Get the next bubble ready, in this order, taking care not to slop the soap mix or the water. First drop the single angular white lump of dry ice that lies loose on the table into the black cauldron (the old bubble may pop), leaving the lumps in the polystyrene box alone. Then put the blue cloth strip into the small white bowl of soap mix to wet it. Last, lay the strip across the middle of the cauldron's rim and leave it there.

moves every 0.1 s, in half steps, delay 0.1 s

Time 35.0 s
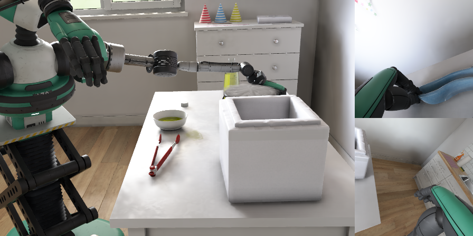C520 R452539442500600500567500426096t515488623i521606624m504606625r487607622l472604602e357521447 L605622610520597486403517482000t514458625i525452625m506450627r490457556l478458551e488570608

hold
hold
L500490500
L500472500
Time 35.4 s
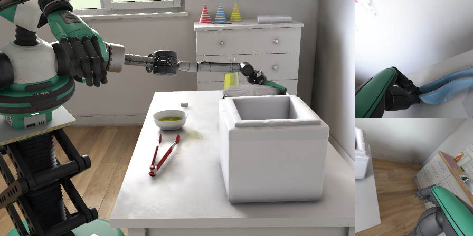C520 R452539442500600500567500426096t515488623i521606624m504606625r487607622l472604602e357521447 L605622610520597486403517482000t514458625i525452625m506450627r490457556l478458551e488570608

L500454498
L497444496t505462481i492517492m497519488
L498436490502502500500t504470487i494513494m498516491r500499499l500499499
L501428482504504497500t503476491i495510496m498513493e499472516
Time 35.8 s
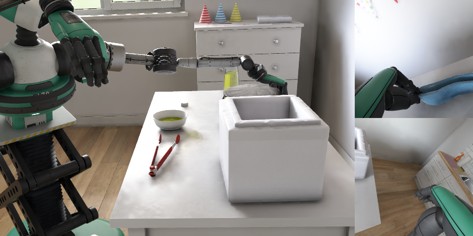C520 R452539442500600500567500426096t515488623i521606624m504606625r487607622l472604602e357521447 L605614610519597486403517482000t514458625i525452625m507450627r490457556l478458551e487567612

L501416471504504497500
L499406466504504497500l501501500
L498402460506506499500
L499402454506506499500r500500501
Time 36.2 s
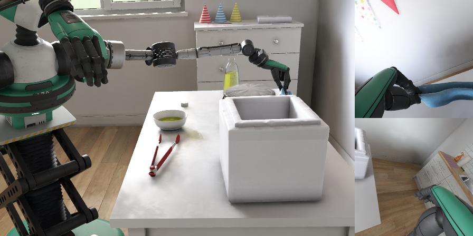C520 R452539442500600500567500426096t515488623i521606624m504606625r487607622l472604602e357521447 L605597604521597488403519485000t515459626i525450625m509450627r490456555l478457550e487562615

L500404449506506497500
L502406447506506497500
L499408445506506497500
L499408443506506497500
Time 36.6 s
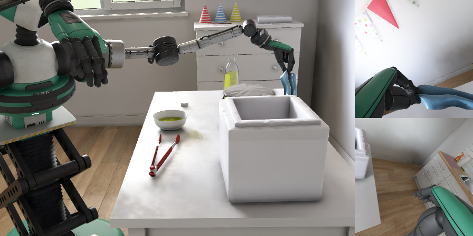C520 R452539442500600500567500426096t515488623i521606624m504606625r487607622l472604602e357521447 L605576594522597492403521490000t515459626i525450625m509450627r490456556l478458550e490557609

L500414447506506497500
L500424451506504499500
L500442464504504499500
L500458474
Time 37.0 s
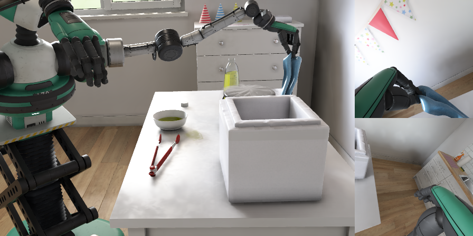C520 R452539442500600500567500426096t515488623i521606624m504606625r487607622l472604602e357521447 L605560585523597494403523494000t515459626i525450625m508450627r490456556l478458550e493549598

L500480488502500498500i496512495
L500494498
hold
Li494510496
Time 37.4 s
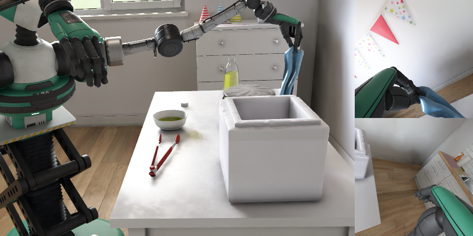C520 R452539442500600500567500426096t515488623i521606624m504606625r487607622l472604602e357521447 L605553580524597496403524495000t515459626i527452625m508450627r490456556l478458550e493545594

hold
hold
hold
hold
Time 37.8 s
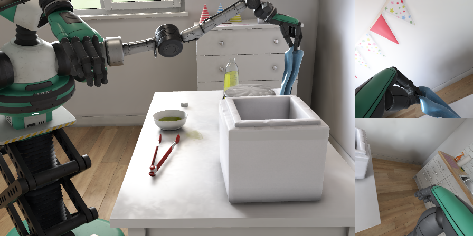C520 R452539442500600500567500426096t515488623i521606624m504606625r487607622l472604602e357521447 L605553580524597496403524495000t515459626i525451625m508450627r490456556l478458550e493545594

hold
hold
hold
hold
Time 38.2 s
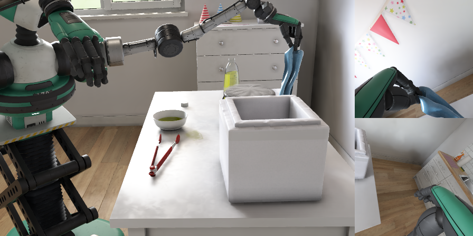C520 R452539442500600500567500426096t515488623i521606624m504606625r487607622l472604602e356521447 L605553580524597496403524495000t515459626i525451625m508450627r490456556l478458550e493545594

hold
hold
hold
hold
